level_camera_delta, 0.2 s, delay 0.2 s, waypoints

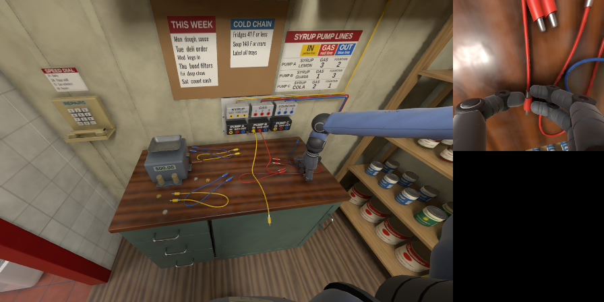R 465 699 591, 14 99 6, 16 -8 98, 8, tips 0 -18 159, 15 12 160, -15 15 160. Base. Camera 1603, 0 65 76, 100 1 0

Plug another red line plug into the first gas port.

R500500500500500500492t500519489i500486492m500484492 B500500500
